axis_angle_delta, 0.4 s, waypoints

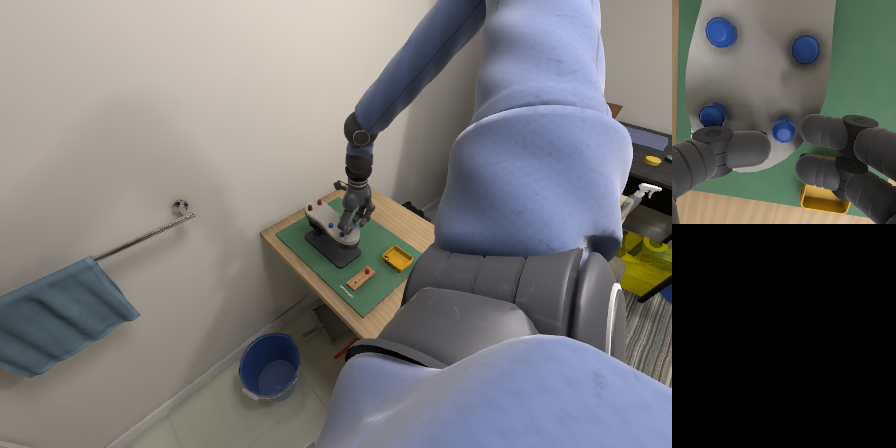R 502 -637 166, 0 0 -100, 0 -100 0, 18, tips 0 -21 158, 15 20 161, -15 19 160. Base. Head -50 44. Camera 108 -72 847, 46 -55 -70, -76 -65 0

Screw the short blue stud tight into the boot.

position: 0.0 -0.1 -0.2; rotation: -0.01 0.01 1.00 10.9; thumb: 0.0 0.0 0.0; index: 0.0 0.0 0.0; middle: 0.0 0.0 0.0
base: 0.0 0.0 0.0
